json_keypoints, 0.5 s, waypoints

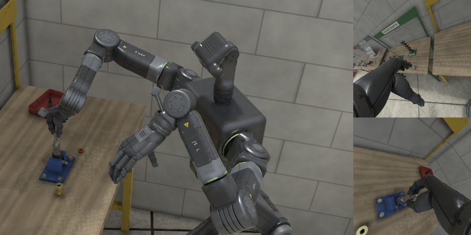R 480 -316 182, 0 1 -100, 20 -98 -1, 12, tips 15 32 124, 24 59 125, 6 59 126, -10 43 56, -22 42 51. L 419 245 458, 0 0 -100, -100 0 0, 96, tips 15 12 123, 21 -106 124, 4 -106 125, -13 -107 122, -28 -104 102. Base. Camera 852 1203 1381, -40 -71 -58, -90 43 10
{"right": {"points": [479.4, -316.4, 301.7, 476.4, -300.0, 181.8, 482.6, -331.1, 181.6], "thumb": [15.3, 32.2, 124.3], "index": [23.9, 58.9, 125.0], "middle": [6.4, 59.0, 125.8], "ring": [-9.6, 42.9, 55.9], "little": [-21.6, 41.6, 50.6]}, "left": {"points": [419.3, 245.4, 577.8, 360.7, 244.7, 458.1, 476.7, 244.9, 457.6], "thumb": [15.0, 12.0, 123.1], "index": [21.1, -105.6, 124.2], "middle": [4.0, -106.2, 125.3], "ring": [-12.5, -106.9, 121.5], "little": [-28.1, -104.4, 102.2]}, "base": [0.0, 0.0, 0.000]}

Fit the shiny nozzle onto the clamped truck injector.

{"right": {"points": [479.9, -320.8, 298.7, 478.6, -310.7, 178.7, 482.3, -330.4, 178.7], "thumb": [16.4, 49.9, 118.4], "index": [22.4, 51.3, 122.3], "middle": [5.9, 50.0, 121.7], "ring": [-9.8, 43.0, 55.6], "little": [-21.2, 41.6, 50.6]}, "left": {"points": [418.5, 245.0, 577.9, 360.4, 244.8, 458.0, 476.4, 244.9, 457.9]}, "base": [0.1, 0.0, 0.000]}
